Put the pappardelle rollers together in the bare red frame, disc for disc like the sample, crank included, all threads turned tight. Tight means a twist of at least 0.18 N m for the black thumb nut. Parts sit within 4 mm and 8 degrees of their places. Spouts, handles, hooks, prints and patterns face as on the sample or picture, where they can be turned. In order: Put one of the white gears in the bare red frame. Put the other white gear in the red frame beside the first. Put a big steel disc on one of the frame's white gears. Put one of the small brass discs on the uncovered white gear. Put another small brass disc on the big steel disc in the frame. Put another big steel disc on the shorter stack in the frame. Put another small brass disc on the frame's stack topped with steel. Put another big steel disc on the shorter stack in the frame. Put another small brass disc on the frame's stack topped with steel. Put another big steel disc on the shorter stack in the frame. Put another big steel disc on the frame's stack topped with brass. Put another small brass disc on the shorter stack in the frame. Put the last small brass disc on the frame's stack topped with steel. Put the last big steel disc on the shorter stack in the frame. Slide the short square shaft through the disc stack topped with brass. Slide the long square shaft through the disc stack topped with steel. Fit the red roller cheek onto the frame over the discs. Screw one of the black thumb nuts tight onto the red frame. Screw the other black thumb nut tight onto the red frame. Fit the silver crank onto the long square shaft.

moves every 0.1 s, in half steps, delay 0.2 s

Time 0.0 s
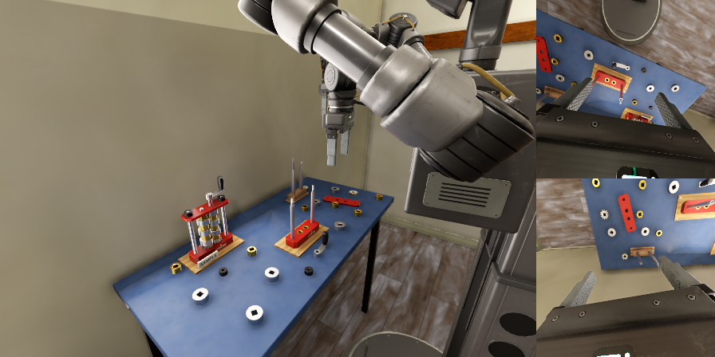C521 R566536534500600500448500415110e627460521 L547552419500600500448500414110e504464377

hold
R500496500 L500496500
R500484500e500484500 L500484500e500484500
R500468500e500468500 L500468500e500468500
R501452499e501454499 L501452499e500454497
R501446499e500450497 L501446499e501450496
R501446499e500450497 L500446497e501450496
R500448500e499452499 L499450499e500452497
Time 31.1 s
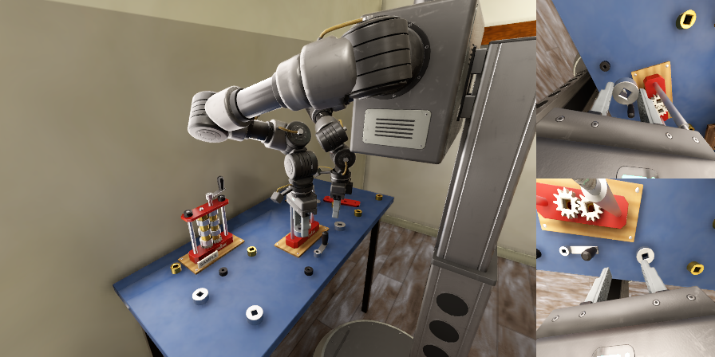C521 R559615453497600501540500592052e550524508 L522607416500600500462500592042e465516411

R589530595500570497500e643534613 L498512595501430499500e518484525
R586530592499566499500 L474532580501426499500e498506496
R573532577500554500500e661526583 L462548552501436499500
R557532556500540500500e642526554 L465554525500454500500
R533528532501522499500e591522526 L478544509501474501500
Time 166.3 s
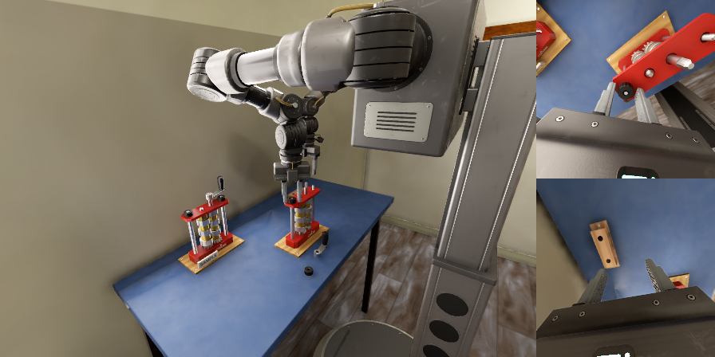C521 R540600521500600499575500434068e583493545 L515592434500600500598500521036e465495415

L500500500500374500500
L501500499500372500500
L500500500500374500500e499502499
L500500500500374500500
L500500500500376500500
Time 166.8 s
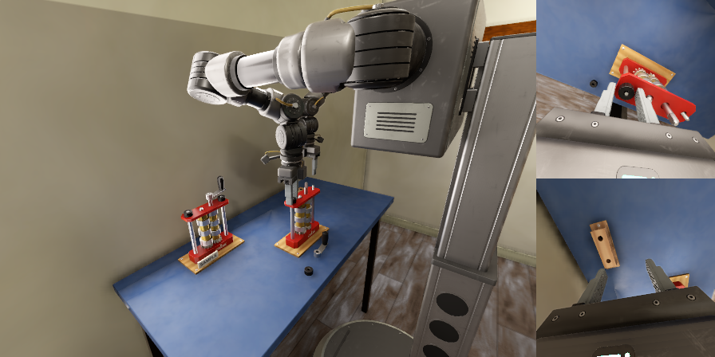C521 R540600521500600499575500434068e583494545 L515592434500600500536500593036e464496415

L500500500500374500500
L500500500500374500500
L500500500500374500500e500502500
L501500499500382500500
L500500500500422500500
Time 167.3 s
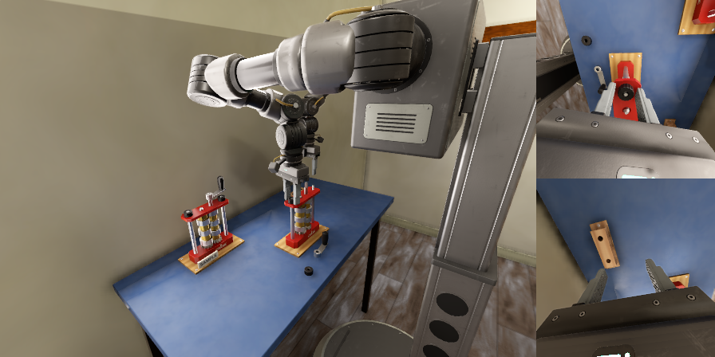C521 R540600521500600499575500434068e583494545 L515592434500600500435500576036e464498414

L500498500499468499500
L500500500
L500500500500500500500
hold
hold
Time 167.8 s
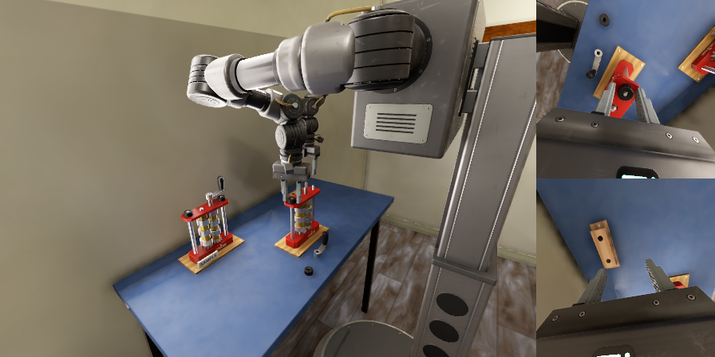C521 R540600521500600499575500434068e583494545 L515592434500600500408500539036e464498414

L500500500500500500480
hold
hold
hold
L501500499500526500500
L501500499500572500500
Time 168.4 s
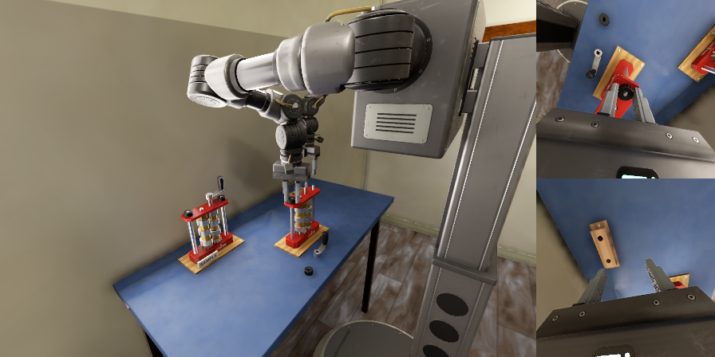C521 R540600521500600499575500434068e583494545 L515592434500600500408500539026e464498414

L501500499500610500500e500492503
L501500499500624500500
L501500499500626500500
L501500499500626500500
L503500497500626500500e502494504
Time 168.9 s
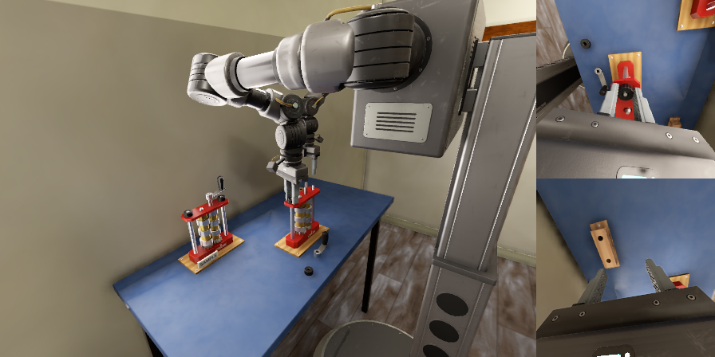C521 R540600521500600499575500434068e583494545 L515592434500600500458500591026e464497415

L503500497500626500500
L503500497500626500500
L501500496500626500500e502490504
L501500496500626500500
L501500496500628500500
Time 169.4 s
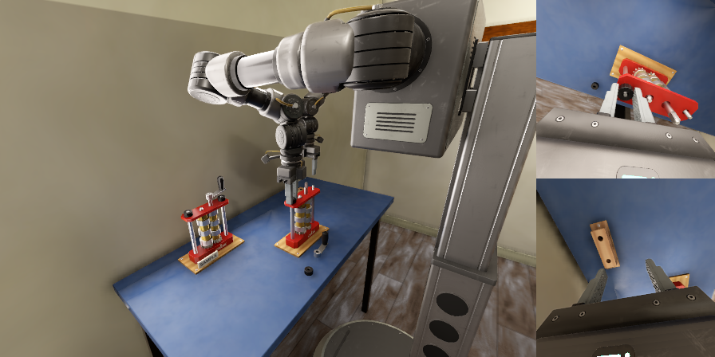C521 R540600521500600499575500434068e583494545 L515592435500600500560500580026e465496415

L501500496500628500500
L501500496500628500500
L500500494500628500500e501494501
L500500497500628500500
L500500500500630500500
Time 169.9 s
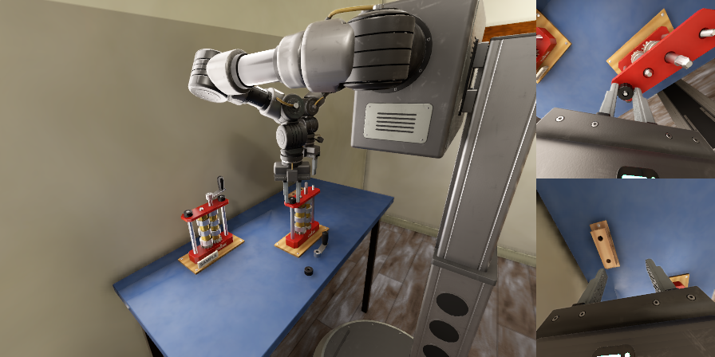C521 R540600521500600499575500434068e583494545 L515592434500600500599500484026e465495416

Re499500499 L501500501500632500500e503490506
L503500500500630500500
L501500499500630500500
L503500497500628500500
Re501500499 L500500497500630500500e503492506
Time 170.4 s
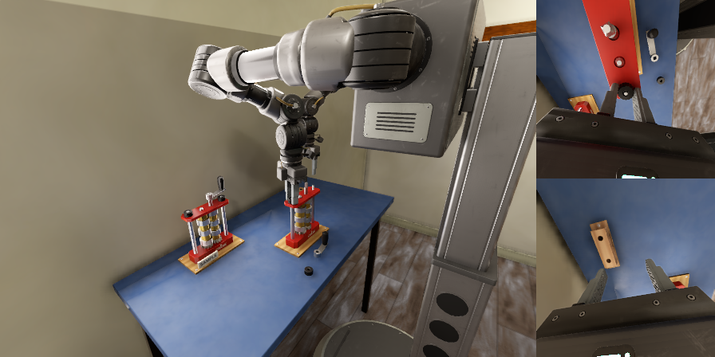C521 R540600521500600499575500434068e583494545 L515592434500600500533500405026e466492417

L500500497500632500500
L500500497499632501500
L501500496499604501500
L500500497500558500500
hold
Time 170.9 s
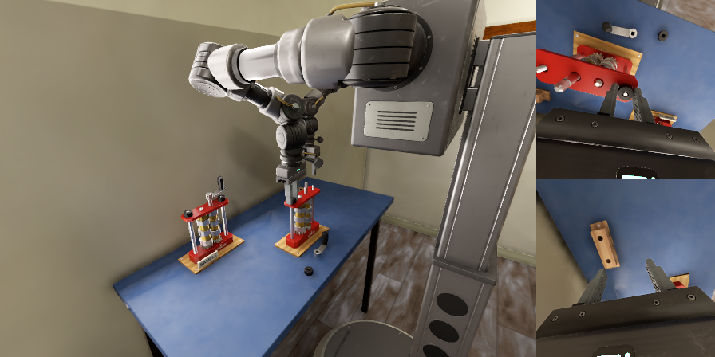C521 R540600521500600499575500434068e583494545 L515593434500600500432500426026e466491417

hold
hold
L499500499500506500500
L499500499500510500500
hold
hold
